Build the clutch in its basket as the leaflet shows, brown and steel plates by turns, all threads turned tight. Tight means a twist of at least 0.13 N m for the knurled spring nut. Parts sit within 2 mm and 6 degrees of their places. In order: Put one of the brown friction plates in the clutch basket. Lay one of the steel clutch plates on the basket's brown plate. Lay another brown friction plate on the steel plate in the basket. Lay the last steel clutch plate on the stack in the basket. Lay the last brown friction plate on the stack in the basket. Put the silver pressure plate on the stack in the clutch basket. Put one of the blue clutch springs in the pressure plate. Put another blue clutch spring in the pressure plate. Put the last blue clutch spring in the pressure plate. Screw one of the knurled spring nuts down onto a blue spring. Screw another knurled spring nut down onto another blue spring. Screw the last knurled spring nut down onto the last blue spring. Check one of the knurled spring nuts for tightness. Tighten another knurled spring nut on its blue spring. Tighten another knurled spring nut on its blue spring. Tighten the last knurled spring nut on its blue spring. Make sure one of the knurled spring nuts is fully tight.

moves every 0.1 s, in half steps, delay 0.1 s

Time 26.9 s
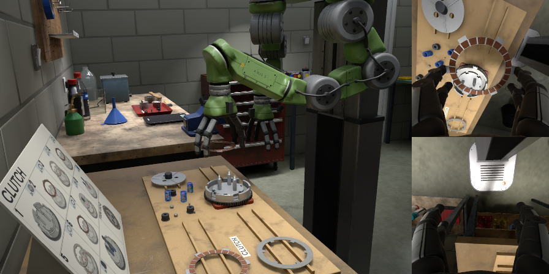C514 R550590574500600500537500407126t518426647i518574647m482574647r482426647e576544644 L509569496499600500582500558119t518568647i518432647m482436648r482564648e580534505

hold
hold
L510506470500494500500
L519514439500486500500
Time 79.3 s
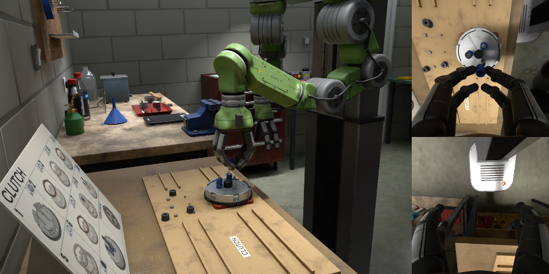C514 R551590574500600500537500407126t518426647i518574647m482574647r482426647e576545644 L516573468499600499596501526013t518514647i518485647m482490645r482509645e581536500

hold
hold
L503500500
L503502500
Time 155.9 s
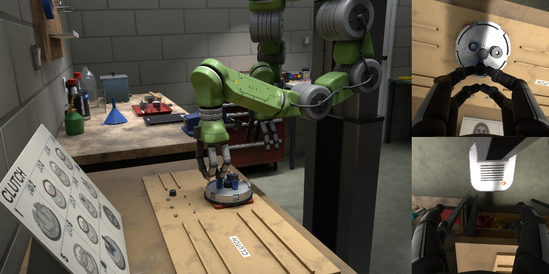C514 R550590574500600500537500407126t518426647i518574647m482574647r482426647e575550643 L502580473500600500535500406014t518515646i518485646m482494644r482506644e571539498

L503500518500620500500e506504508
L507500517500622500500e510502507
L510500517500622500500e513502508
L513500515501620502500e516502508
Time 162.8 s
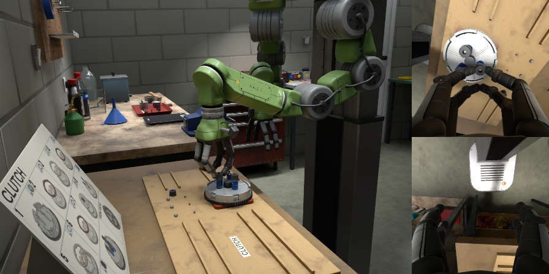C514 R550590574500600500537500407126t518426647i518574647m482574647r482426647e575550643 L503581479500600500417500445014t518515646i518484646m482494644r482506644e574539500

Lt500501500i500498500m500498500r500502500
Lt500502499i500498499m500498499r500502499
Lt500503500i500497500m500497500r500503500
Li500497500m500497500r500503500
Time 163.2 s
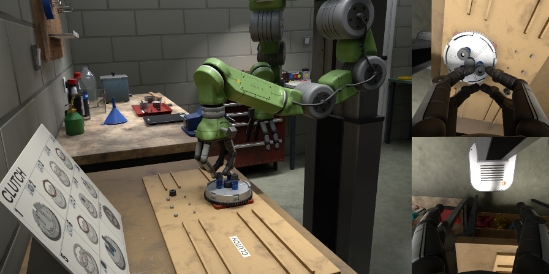C514 R550590574500600500537500407126t518426647i518574647m482574647r482426647e575550643 L504580478500600500414500449019t518516646i518482647m482492644r482508644e574538500

Li500498500m500493501r500508501
L499498498500474500500t500501500i500500499m500492502r500508502
L494500495500428500500t500501500i500501500m500492502r500508502
L492500489498392501500t500501500r500505502
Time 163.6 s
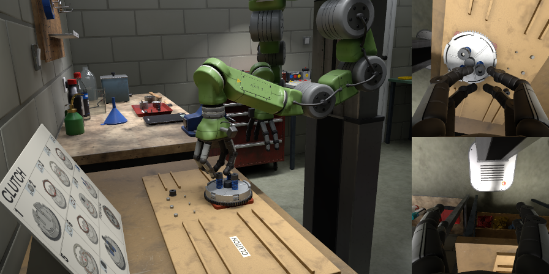C514 R550590574500600500537500407126t518426647i518574647m482574647r482426647e575550643 L504580478500600500417500444023t518519646i518479646m482486645r482514645e574538500

L493500483498380501500m500497501r500503501
L496498481500380500500e492490493
L499498481500380500500r500501500e492500493
L501498482500378500500r500501500e498502494
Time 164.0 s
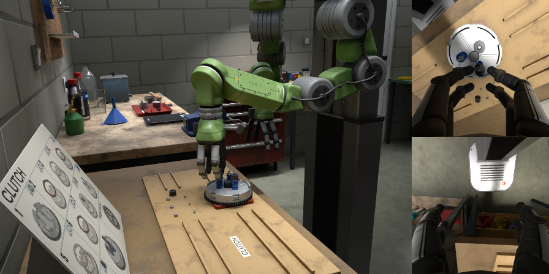C514 R550590574500600500537500407126t518426647i518574647m482574647r482426647e575550643 L502580475500600500483500401023t518520646i518480647m482481646r482519646e573534499

L507500482500378500500m500499500e502500496
L513500483500378500500t500496500i500505500m500504500r500495500e506502498
L515500487500380500500r500495500e510502500
L517498490500380500500t500496500i500505500e511504502
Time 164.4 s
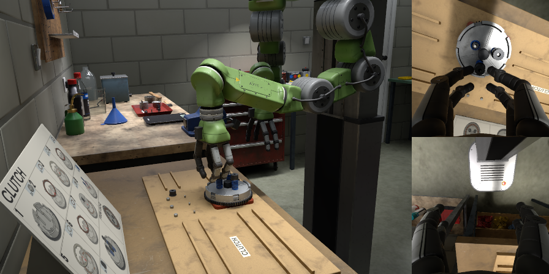C514 R550590574500600500537500407126t518426647i518574647m482574647r482426647e575551643 L503580471500600500564500423022t518519646i518481647m482481646r482519646e573535498

L520498493500378500500t500496500i500499499m500504500r500495500e514502502
Re500502500 L516500495500404500500t500499500i500503499m500501500r500499500e514492505
Lt500497499i500508497m500505498r500495498
L498502501500516500500t500493497i500513496m500509496r500491496
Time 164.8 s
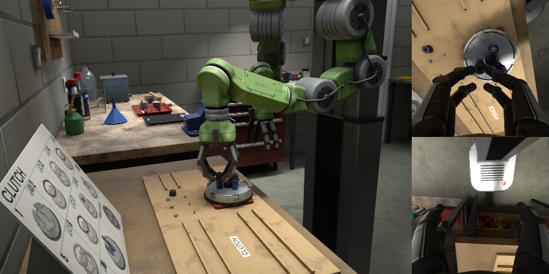C514 R550590574500600500537500407126t518426647i518574647m482574647r482426647e575551643 L506580470500600500600500492017t518516647i518482647m482485646r482514647e575534498

L491502504500572500500t500491496i500514495m500511495r500489495
L485502506500608500500m500508497
L485500511500622500500i500515495m500505498r500495498
L488500514500624500500
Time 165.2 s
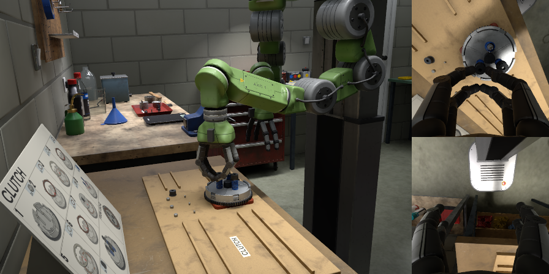C514 R550590574500600500537500407126t518426647i518574647m482574647r482426647e575551642 L504581470500600500590500457014t518514646i518484646m482493643r482506643e574536498

L492500516500622500500
L496500518500622500500
L501500519498622501500e502510506
L506500518498622501500e506506508
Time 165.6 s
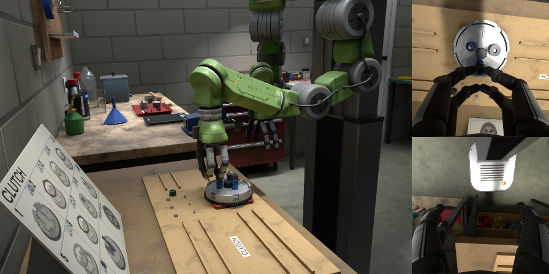C514 R550590574500600500537500407126t518426647i518574647m482574647r482426647e575551643 L501581473500600500525500403014t518514646i518484646m482493643r482506643e571539498

L510500517500622500500e509502508
Re500502500 L513500515500622500500e510498507
L517500513500622500500e515498507
L515500507500594500500t500496498i500507497m500502499r500498499e512502506
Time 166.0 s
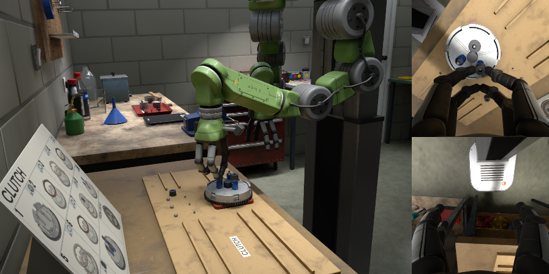C514 R550590574500600500537500407126t518426647i518574647m482574647r482426647e575551643 L502581477500600500443500418014t518515646i518485646m482493643r482506643e573539499

L510498500500546500500t500499500i500500501m500501500r500499500e507500502
L502498496500486500500t500501500i500499500m500499500r500501500
L495498489499428498500t500501500i500498500m500498500r500502500
L491498484500392500500t500502500i500498500m500497500r500503500
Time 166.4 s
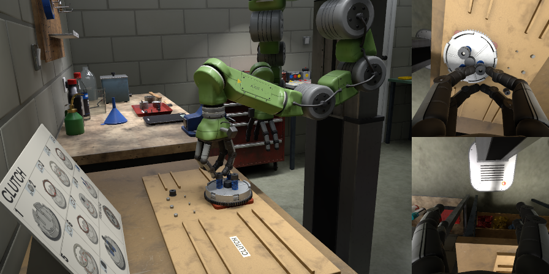C514 R550590574500600500537500407126t518426647i518574647m482574647r482426647e575551642 L503580478500600500417500444017t518516646i518483647m482493643r482507643e574539500

L493498483500380500500t500503500i500497500m500497500r500503500
L495500484500380500500t500502499i500497499m500497500r500503500e496488495
L500498483498378501500i500498499e496496495
L504498482498378501500t500501500i500499500m500495502r500506502e499502496
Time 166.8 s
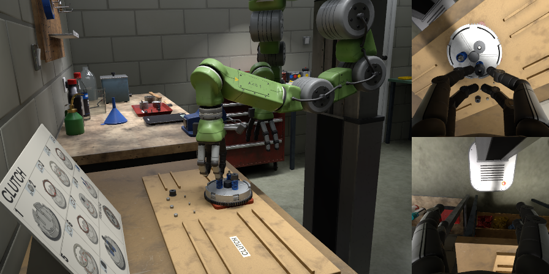C514 R550590574500600500537500407126t518426647i518574647m482574647r482426647e575551642 L502580475500600500483500401022t518519646i518481647m482489643r482510643e573535499

L507500482500380500500m500493503r500508503e502502496
L511500485500380500500t500498501i500504500m500498503r500501503e502500496
L515500487500378500500t500497501i500505500m500501502r500499502e509500498
L517498490500378500500t500496501i500505500r500497501e510502500
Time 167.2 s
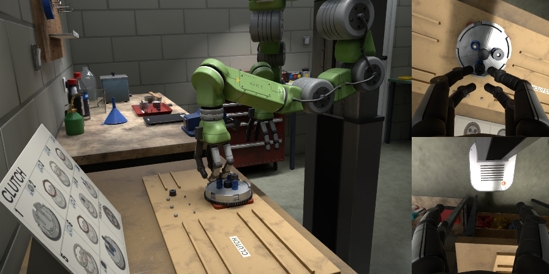C514 R550590574500600500537500407126t518426647i518574647m482574647r482426647e575551642 L503580472500600500564500423023t518519646i518480647m482484646r482516646e573535498

L518498491500380500500t500495500i500500501m500503500r500498500e511506502
L515498497500406500500t500499499i500502499r500498499e511506502
L509502498500452500500t500496498i500507497m500506498r500493497e506504501
L498502501500514500500t500494497i500513495m500510496r500489496e497506500
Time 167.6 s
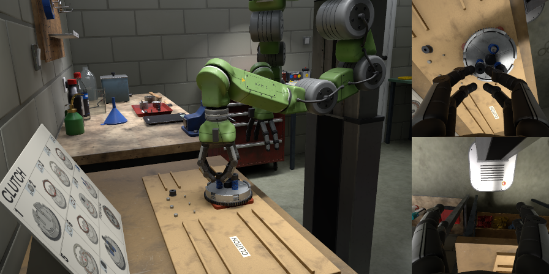C514 R550590574500600500537500407126t518426647i518574647m482574647r482426647e575551642 L506580470500600500600500492017t518515647i518482647m482487646r482513647e575536498

L490502503500572500500t500493497r500490496
L485500506500610500500t500493497i500512496m500507497r500493497
L485500511500622500500t500492498i500512496r500494498
L488500514500622500500t500492497i500513495m500507497r500493497
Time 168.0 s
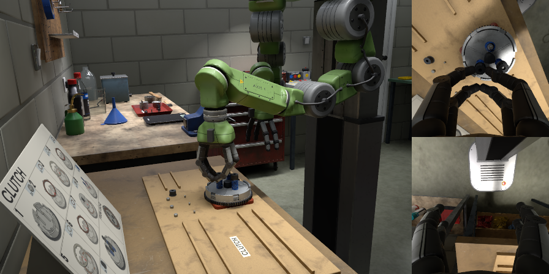C514 R550590574500600500537500407126t518426647i518574647m482574647r482426647e575551642 L504581470500600500590500456014t518515646i518484646m482493644r482506644e573538498

L492500516500622500500e491510502
L496500518500622500500i500514495r500494497e498502504
L501500519500622500500e502500506
L506500518500620500500e508500507
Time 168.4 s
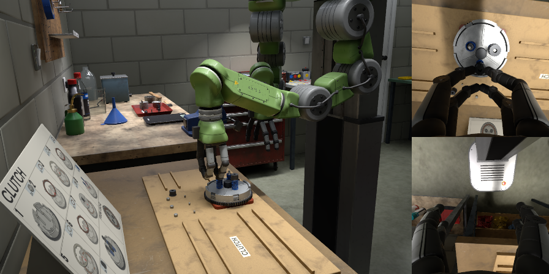C514 R550590574500600500537500407126t518426647i518574647m482574647r482426647e575551642 L501581473500600500525500403014t518514646i518484646m482493644r482505644e571540498

L509500518500622500500e510500507
L512500516500622500500e513500508
L517500513500622500500e516500508
L516498508500594500500t500496499i500507498m500503499r500497499e515496507
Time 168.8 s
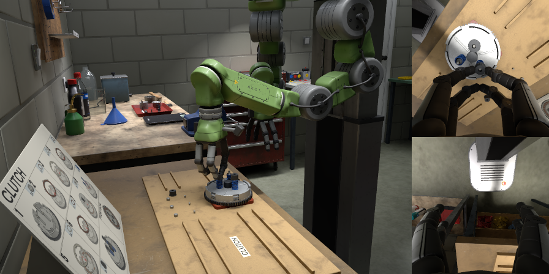C514 R550590574500600500537500407126t518426647i518574647m482574647r482426647e575551642 L502581477500600500443500418014t518514646i518484646m482493644r482505644e573539499

Re500500500 L511496502500546500500t500499500i500501500m500501500r500499500e508492504
Lt500501500i500499500m500499500r500501500
Li500498500m500498500r500502500
Lt500501499i500498499m500498499r500502499
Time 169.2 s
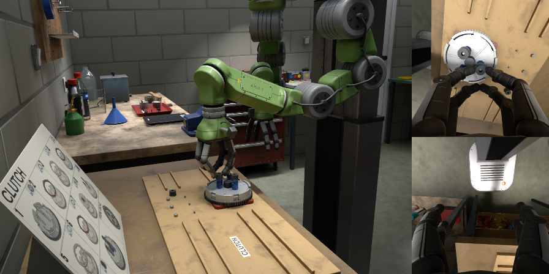C514 R550590574500600500537500407126t518426647i518574647m482574647r482426647e575551642 L504580479500600500414500449017t518516647i518483647m482492645r482506644e575539500

Lt500502500i500497500m500497500r500503500
Lt500504500i500497500m500496500r500504500
Lt500503500i500499500
L498500497500474500500t500501500m500493501r500508501
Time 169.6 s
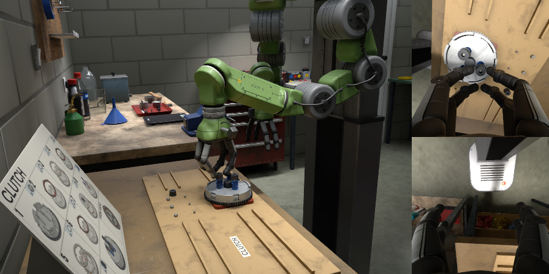C514 R550590574500600500537500407126t518426647i518574647m482574647r482426647e575551642 L504580478500600500414500448022t518519646i518481646m482489644r482509644e575539500

L491500492500428500500t501500500m500493502r500508502
L489498488500394500500m500494502r500508502
L491498484500380500500m500496501
L497500482500378500500r500503501e494492495
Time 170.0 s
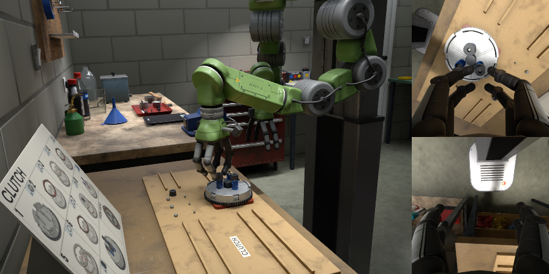C514 R550590574500600500537500407126t518426647i518574647m482574647r482426647e575551642 L502580477500600500444500417024t518520646i518480646m482482646r482517646e574536499

L500500480497380500500i500499500e495504494
L504498482498380501500e498502494
L507498482500378500500e502498496
L511500485500378500500t500496500i500504500m500504500r500495500e505502496
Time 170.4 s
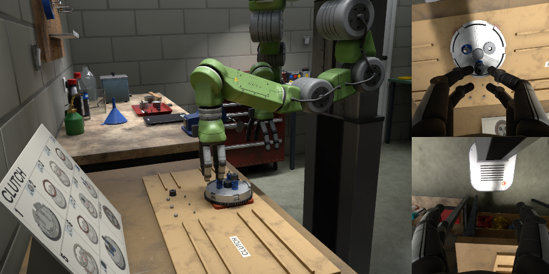C514 R550590574500600500537500407126t518426647i518574647m482574647r482426647e575551642 L502580473500600499526499403024t519520646i518480646m482480646r482520646e573535498

L515500487500380500500e506504498
L517500490500380500500t500496500e510504500
L520498493500378500500t500496500i500504500m500504500r500495500e514502502
L515498497500404500500t500496500i500499500m500504500e512494503
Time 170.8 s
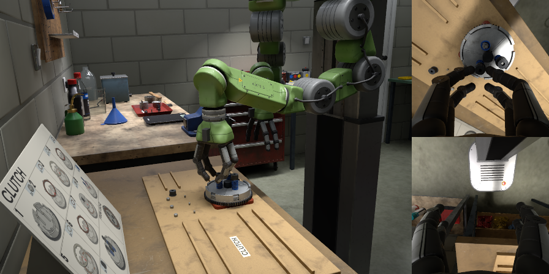C514 R550590574500600500537500407126t518426647i518574647m482574647r482426647e575551642 L504581470500600500590500456018t519516646i518482646m482484646r482515646e574535498

L509502498t500498499i500503499m500502499r500497499e508494501
L498502501500516500500t500495498i500508497m500506498r500494497
L488502504500572500500t500492496i500514495m500510495r500490495
L483500507500608500500t500496498i500510497m500505498r500495498
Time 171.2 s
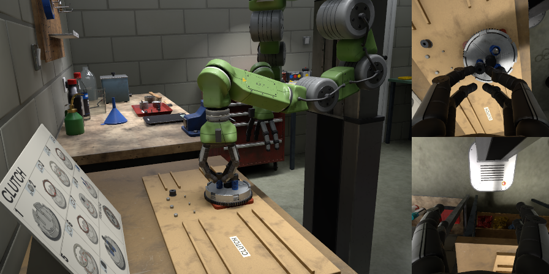C514 R550590574500600500537500407126t518426647i518574647m482574647r482426647e575551642 L506581470500600500600500491016t518515646i518483646m482487645r482511646e575535498

L484500509500620500500t500495498i500509497m500503499r500497499
L488500514500622500500t500494497i500510496m500502499r500498499
L492500516500622500500t500492497i500511496m500504498r500496498
L496500518500622500500i500512496
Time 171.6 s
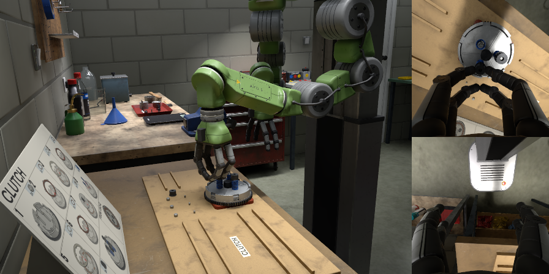C514 R550590574500600500537500407126t518426647i518574647m482574647r482426647e575551642 L502581472500600500563500422014t519515646i518484646m482492644r482506643e572538498

Re500502500 L500500517500620500500e501506504
L503500518500620500500e505502506
L509500518500622500500e510498507
L512500516500622500500e513500508
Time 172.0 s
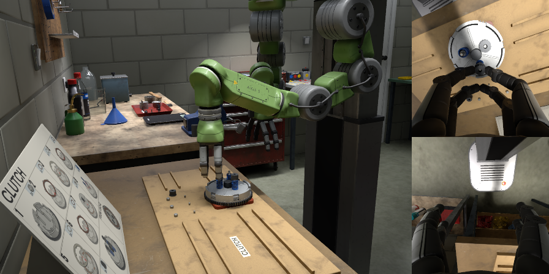C514 R550590574500600500537500407126t518426647i518574647m482574647r482426647e575551642 L501581475500600500483500402014t519514646i518484646m482493643r482506643e572540499

Re500502500 L515500514500622500500e515498507
L513498508500594500500t500496499i500506498m500502500r500498500e512500506
L510496503500546500500t499500500i500501500m500501500r500499500
L499496498500486500500t500501500i500499500m500499500r500501500
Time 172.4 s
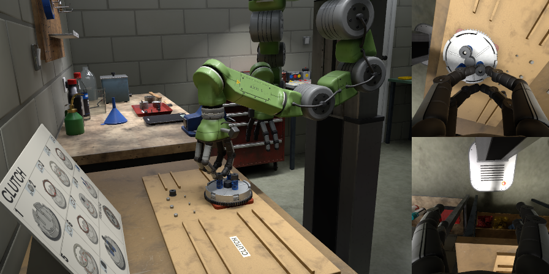C514 R550590574500600500537500407126t518426647i518574647m482574647r482426647e575552642 L504581478500600499417500444014t519515646i518484646m482493643r482506643e574540500

L492498493500428500500t500501500i500498500m500498500r500502500
L489498488500392500500t500502500i500497500m500497500r500503500
L491498484500380500500t500503500i500497500m500497500r500503500
L494498482500378500500e495486494
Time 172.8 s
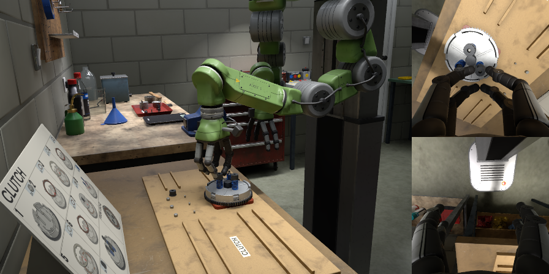C514 R550590574500600500537500407126t518426647i518574647m482574647r482426647e575551642 L502581477500600500444500417019t519517646i518482646m482491643r482508643e573537499

L500500480498378501500i500499500m500494502r500507502e498494494
L504500482498378501500t500501500m500493502r500509502e501500494
L508498484500380500500m500493502r500508502e502500496
L511498485501380502500t500496500i500505500m500501502r500499502e505500496
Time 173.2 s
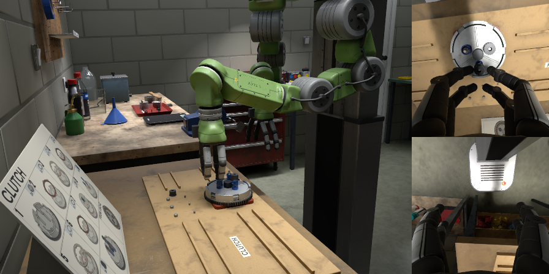C514 R550590574500600500537500407126t518426647i518574647m482574647r482426647e575551642 L502581473500600499526499403023t519519646i518480647m482486645r482514645e573534498

L514498485500380500500m500502501r500498501e509500498
L517500490500378500500t500496500i500505500m500503501r500497501e510504500
L518500494500378500500t500496500i500499500m500504500r500497500e511508502
L516500495500406500500t500497499i500505498m500504499r500496499e511508502
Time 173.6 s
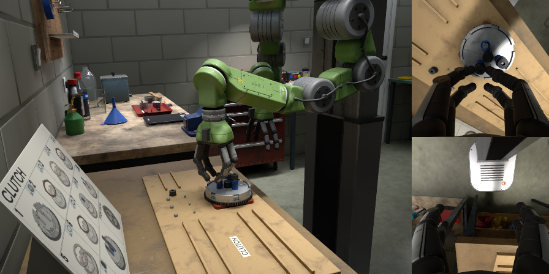C514 R550590574500600500537500407126t518426647i518574647m482574647r482426647e575551642 L504581470500600500590500457017t519516647i518483647m482485646r482515646e574535498

L509502498500454500500t500494497i500510496m500508496r500491496
L498502501500514500500t500492496i500515494m500511494r500488494
L488500504500572500500i500514495m500509496r500491496
L485500506500608500500t500492497m500506498r500494498
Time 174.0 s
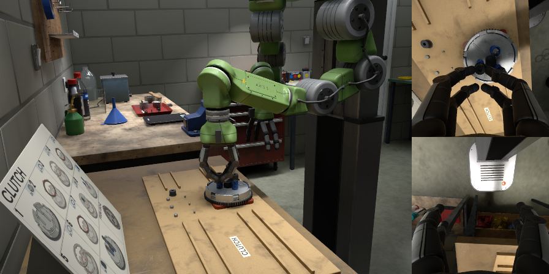C514 R550590574500600500537500407126t518426647i518574647m482574647r482426647e575552642 L506581470500600500600500491014t519514646i518484646m482493643r482507643e575536498

L484500509500620500500
L488500514500622500500
L493498518500622500500e492510503
L497500520500622500500e499502506
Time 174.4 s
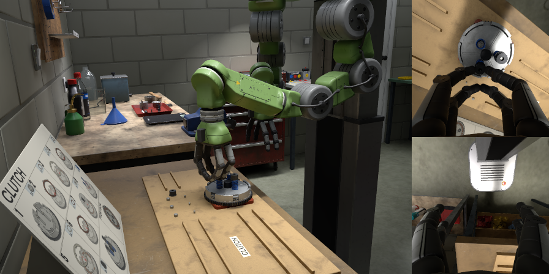C514 R550590574500600500537500407126t518426647i518574647m482574647r482426647e575552642 L502581471500600500564500423014t519514646i518484646m482494643r482506643e572539497

L501498519500622500500e502500506
L503498518500622500500e505500506
L507500517500622500500e509500508
L507498517501622502500e513500508
